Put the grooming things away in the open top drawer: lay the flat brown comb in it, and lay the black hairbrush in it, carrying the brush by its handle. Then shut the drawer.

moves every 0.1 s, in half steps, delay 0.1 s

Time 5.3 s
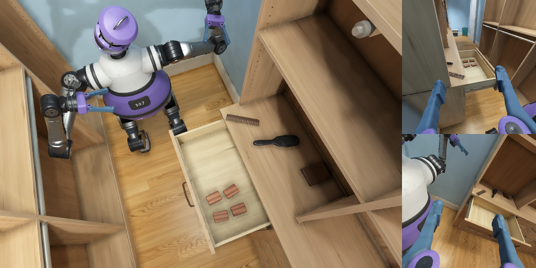C567 R401718384586539534543483411100e326770349 L514723460508529405406472483100e518786518

hold
R506496508498496499500
R515490521493490496500
R522484531490486493500
R529480539488482490500
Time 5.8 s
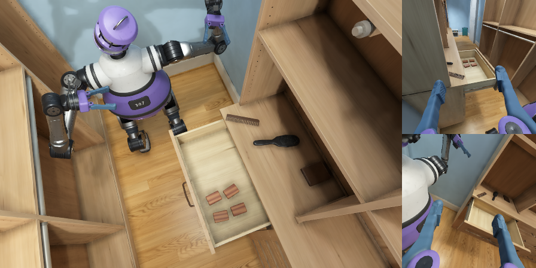C567 R403717387585538537547479414100e329769349 L514722460508529405406472483100e518786518

R527482537490482491500
R521486529492486492500
R512490518495492495500
hold
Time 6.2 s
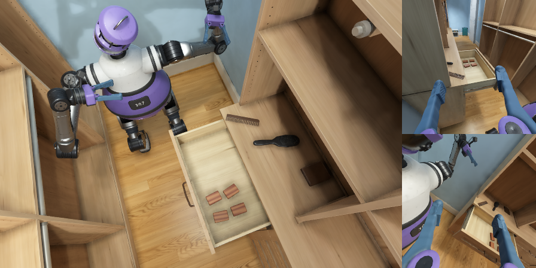C567 R409713394582536544555470422100e337766348 L514723460508529405406472483100e518786518

hold
hold
R500496500 L500496500
R500486500e504488501 L500486500e500486500
R500474500e504474501 L500472500e498472499
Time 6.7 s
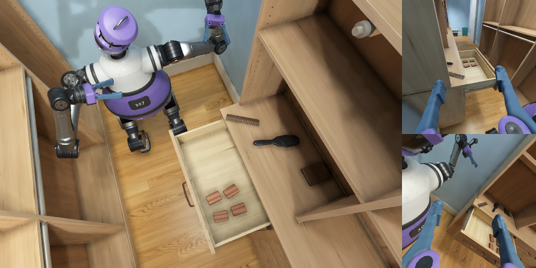C567 R409712395582536544555470422100e338765348 L514721460508529405406472483100e518784518

R500462500e500462500 L500462500e498462499
R500452500e501452498 L500452500e504452501
R500448500e502448499 L500448500e506448500
R500452500e501452498 L500452500e504452499
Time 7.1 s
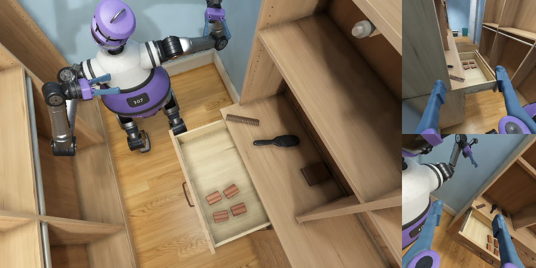C567 R409703395582536544555470422100e339757348 L514712460508529405406472483100e519777518

R500460500e498460499 L500460500e500460500
R500464500e500464500 L500464500e498464499
R500462500e500462500 L500462500e498462499
R500458500e500458500 L500458500e500458500
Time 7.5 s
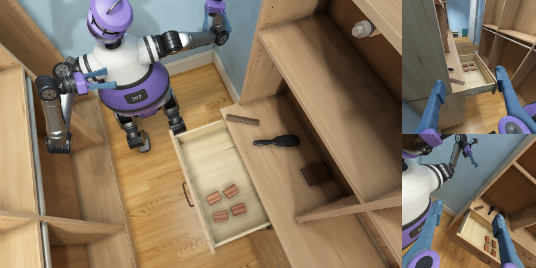C567 R409693395582536544555470422100e339746347 L514702460508529405406472483100e519765518

R500458500e500458500 L500458500e500458500
R500460500e500460500 L500460500e500460500
R501460498e500462500 L500462500e500462500
R500462500e500462500 L500462500e498462499
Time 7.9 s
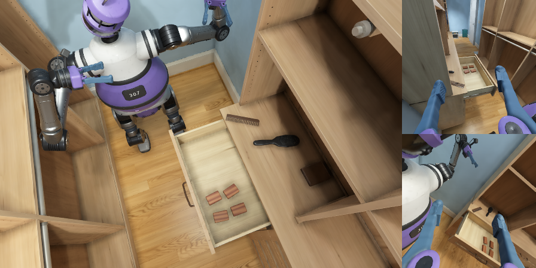C567 R409684395582536544555470422100e339739347 L514694460508529405406472483100e519758518

R500468500e498468501 L500466500e494468500
R500478500e497478503 L500478500e491480502
hold
R500498500
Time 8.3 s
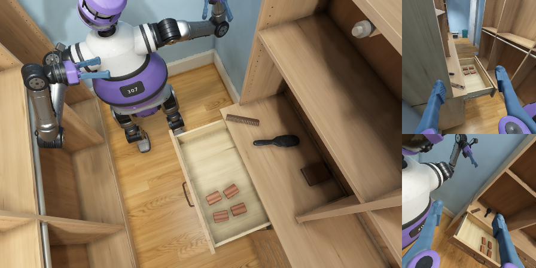C567 R409678395582536544555470422100e338732348 L514688460508529405406472483100e518751518

hold
hold
hold
L505512489504496499500e487500515
L510526478511490499500e477500529
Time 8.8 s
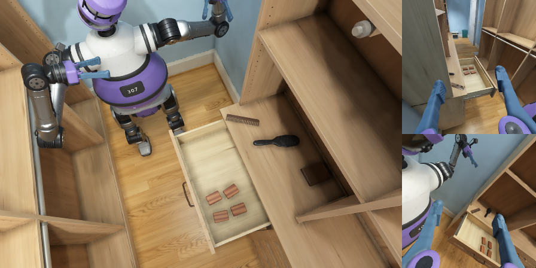C567 R409678395582536544555470422100e338732348 L514688460508529405406472483100e518751519

L517536467516484500500
L524538459520480502500
L529542454526478503500
L530542452528478506500
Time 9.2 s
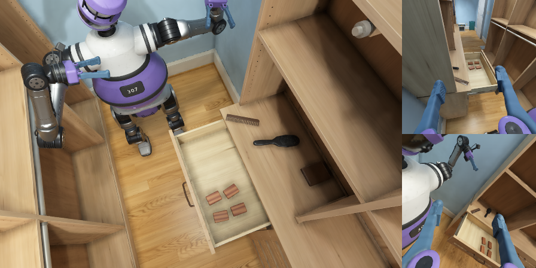C567 R409678395582536544555470422100e338731348 L518695453518540410408474470100e515750524

L527544454528478506500
L526544453528478506494
L524548453527478508500
L521552454526476509487e530452483
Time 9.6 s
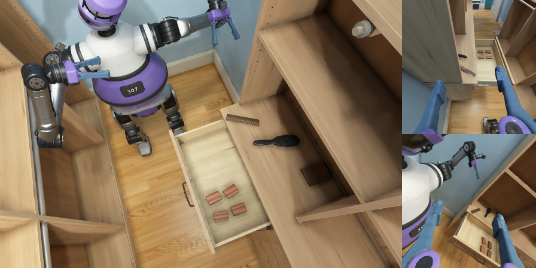C567 R409678395582536544555470422100e338731348 L524705443530559425416479450100e518740526

L519558453526476509500
L517564453526476511494
L516570450524476511500
L514576448522476510493
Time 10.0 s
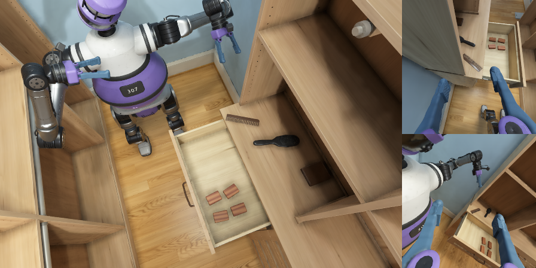C567 R409678395582536544555470422100e338731348 L529720431536577447430485430081e526726520

L512584449522474510500
L510588449520474512494
L508590448516476511500
L510590451514478510493
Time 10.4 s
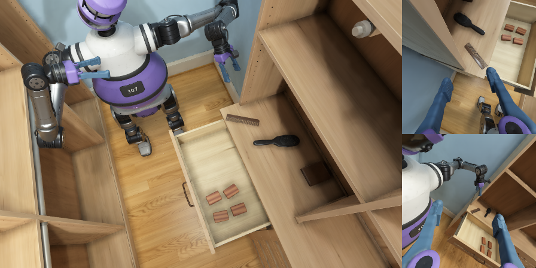C567 R409678395582536544555470422100e338731348 L532736421538586465443491418068e531719512

L510590451512478510500
L510590451510478509500
L512590449510478509500
L516590450508480508500
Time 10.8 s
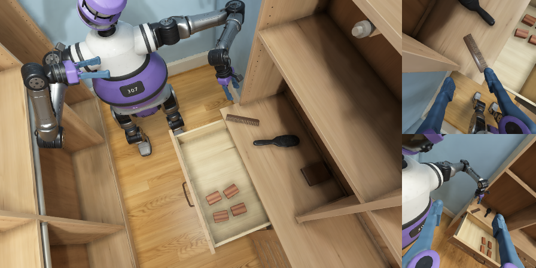C567 R409678395582536544555470422100e338731348 L534758409535592481460497408061e538715493

Re500498500 L517588453506480508500e512498433
L516582459504482507500e507498438
L516566465503486505500
L513556475503490505500
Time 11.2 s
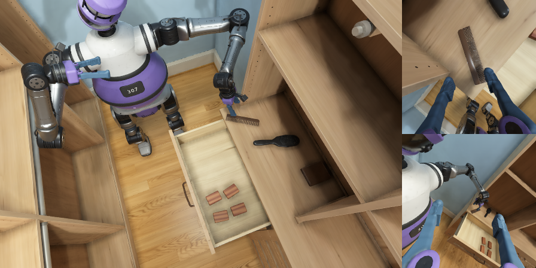C567 R409678395582536544555470422100e338731348 L538777399532594491474500404061e540715480

L511544484
L507530491499498502500
L503514497
hold
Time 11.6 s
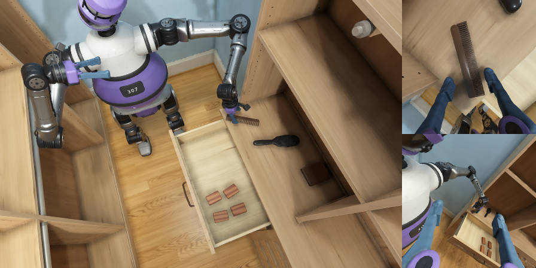C567 R409678395582536544555470422100e338731348 L540786396530595493477500403061e540716476

L500500500
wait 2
L501504498
L503508497
L503510497
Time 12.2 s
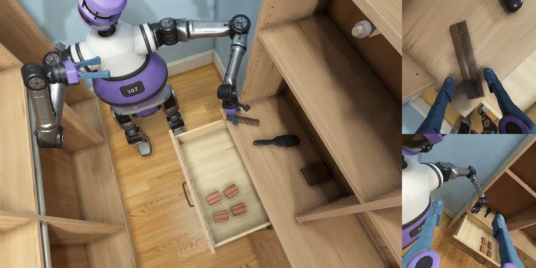C567 R409678395582536544555470422100e338731348 L540786396530595493477500403061e540716476

L501510496
L501510498
L500510500
L500512500
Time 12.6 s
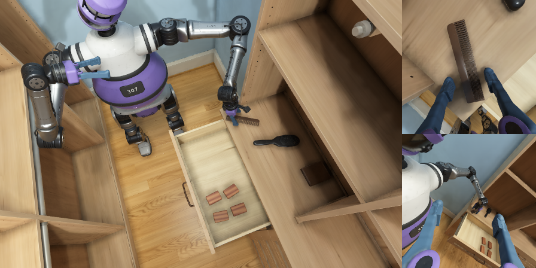C567 R409678395582536544555470422100e338731348 L540788395530595493477500403061e540717475

L500512500
L500512500
L500500500
hold
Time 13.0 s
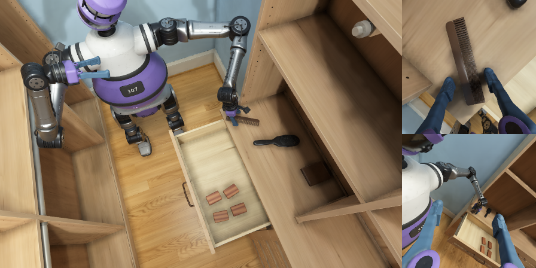C567 R409678395582536544555470422100e338731348 L540790395530595493477500403061e540717475

hold
hold
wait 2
L500500500500500500473
hold
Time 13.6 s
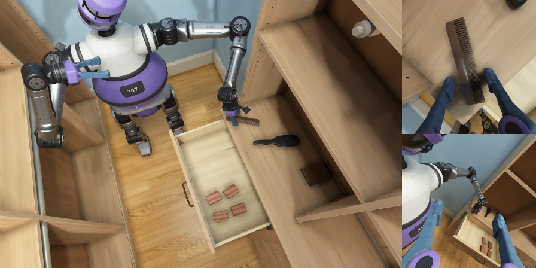C567 R409678395582536544555470422100e338731348 L540790395530595493477500403061e540717475

hold
hold
L500498500
L500490500
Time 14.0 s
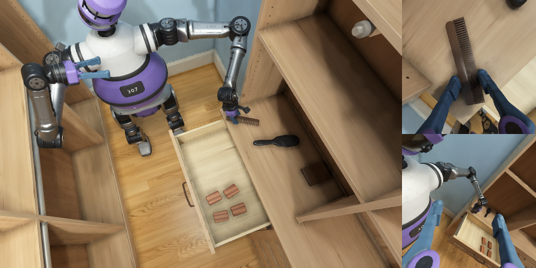C567 R409678395582536544555470422100e338731348 L540790395530595493477500403037e540717475

L500476500
L498452501
L496438501
L496458501
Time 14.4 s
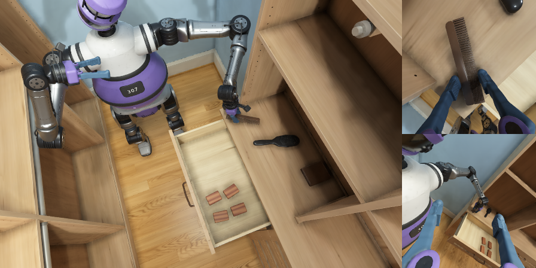C567 R409678395582536544555470422100e338731348 L540784395530595493477500403037e540716476

L498486501
hold
hold
L493498490499506498500
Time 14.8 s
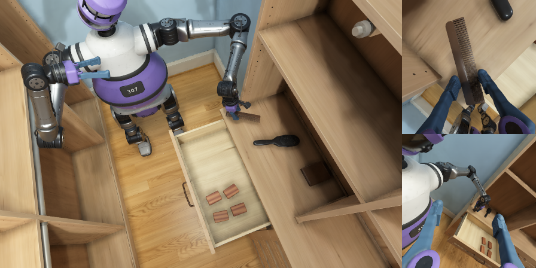C567 R409678395582536544555470422100e338731348 L540779396530595493477500403037e540715477

L483496479497514495500
L474498468498524493500
L468504460498530491500
L461510454496534491500
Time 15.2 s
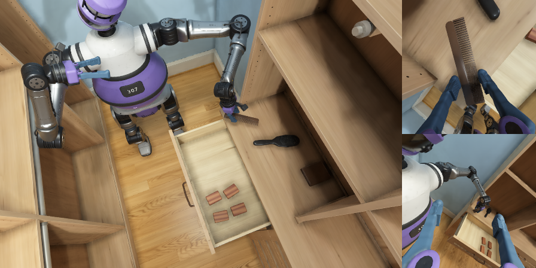C567 R409678395582536544555470422100e338731348 L536778391532594489467500405037e540715474

L455514452496536493500
L454518450495536495500e498502462
L454522450495538495500e496500462
L453524452495538496500e494504463
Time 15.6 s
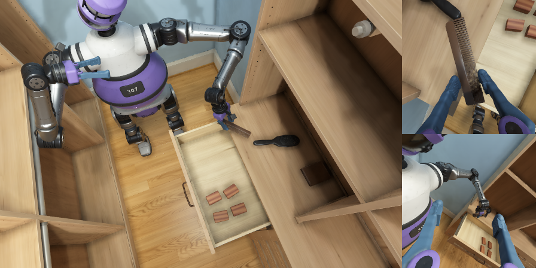C567 R409678395582536544555470422100e338731348 L526782379533591476441501419037e540716463

L455528452497538497500e494506463
L459534453498538499500
L463538454498538501500
L470544458501538502500
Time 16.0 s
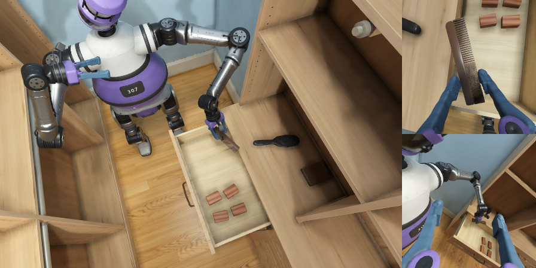C567 R409678395582536544555470422100e338731348 L516789368526590466420500440037e538718455

L478548459503538503500
L488558461505536504500
L496568463507536504500
L505580468510534503500
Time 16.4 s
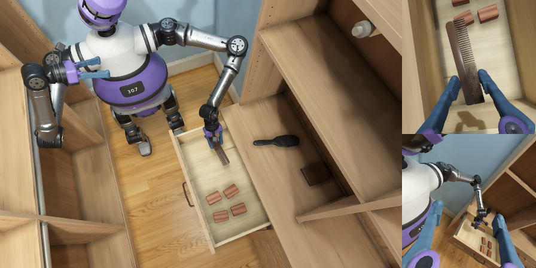C567 R409678395582536544555470422100e338731348 L512799360515592464408500462037e536721449

L512592470510532503500
L514594479508526502500
L514586487504518501500
L508550494502508501500
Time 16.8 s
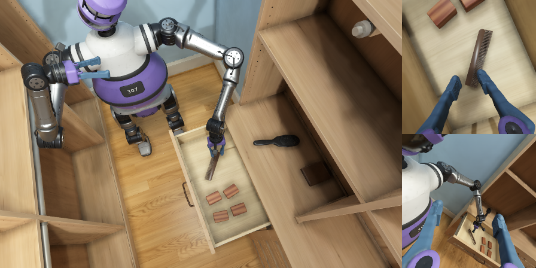C567 R409678395582536544555470422100e338731348 L514818354505595468401500485034e532729440

hold
hold
L497500497500484506506
L492502492498466514511
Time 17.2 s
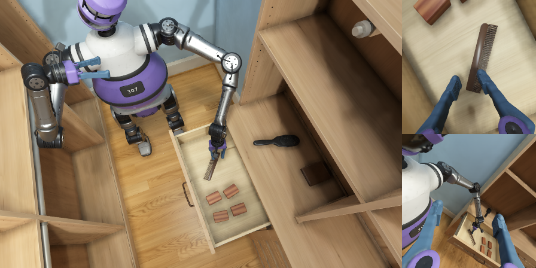C567 R409678395582536544555470422100e338731348 L515824353504595469401499487034e530733438

L486502490498450520500
L483502487499436525512
L479502486500426529500
L479504486500420531505e491512489
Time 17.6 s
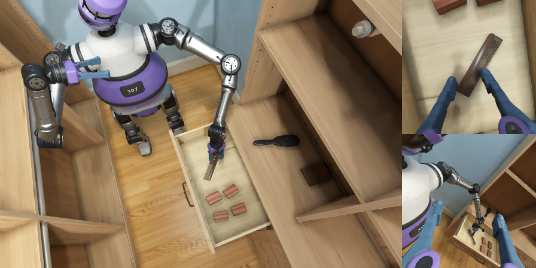C567 R409678395582536544555470422100e338731348 L513825351501595469412486454050e529735437

L479504486502418532500e491510489
L478506488502420532504e491514489
L482506489504420530500
L487506488504420530500
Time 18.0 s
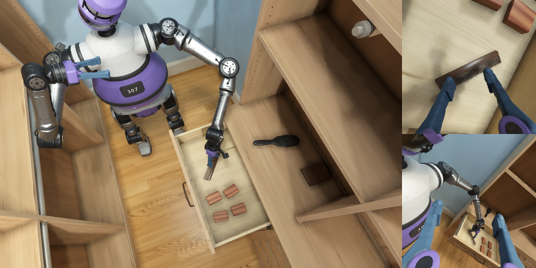C567 R409678395582536544555470422100e338731348 L508826348497595469460470413059e527738435

L488508490504420530500
L493508494506418531500
L497508497506418531500e495510496
L499510498506420531500
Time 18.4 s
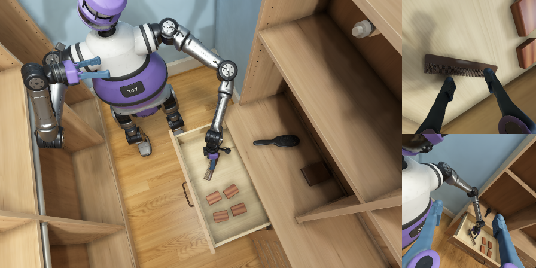C567 R409678395582536544555470422100e338731348 L506827346494595470524472407059e525742434

L504510499508424529500
L508510502509428527500
L510506503508436523500
L509506505507448519500
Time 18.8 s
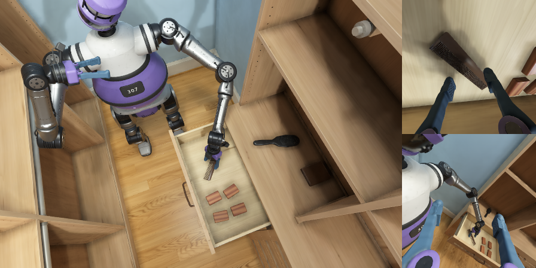C567 R409678395582536544555470422100e338731348 L506830346490595471580490441059e524745434

L508504502505462512500
L506504502504474507500
L502502501501488504500
hold
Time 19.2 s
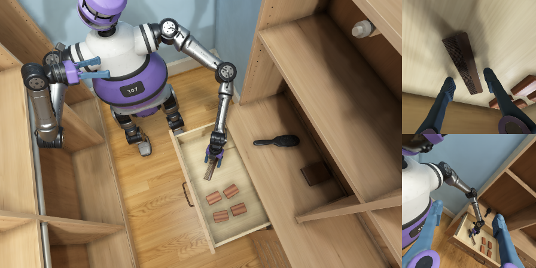C567 R409678395582536544555470422100e338731348 L508830346489595471593500464059e524746435

L500500500500500500500
hold
hold
L500504500
L500508500
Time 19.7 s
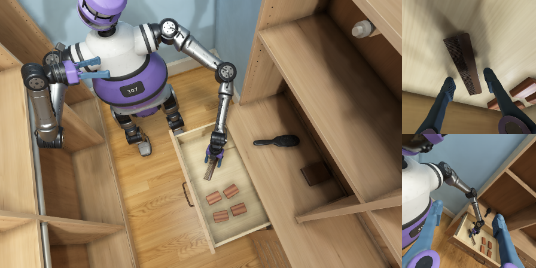C567 R409678395582536544555470422100e338731348 L508831346489595471594500465059e524746435

L500510500500502500500e497498495
L500510500
L500510500
L500512500
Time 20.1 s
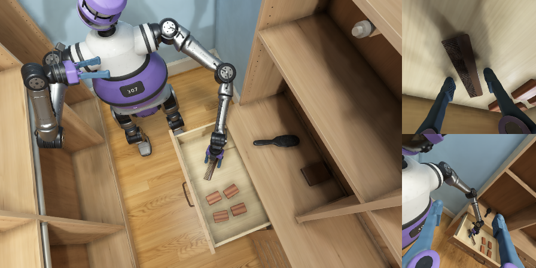C567 R409678395582536544555470422100e338731348 L508833346489595471593500464059e524746434

L500512500
L500512500
L500500500
hold
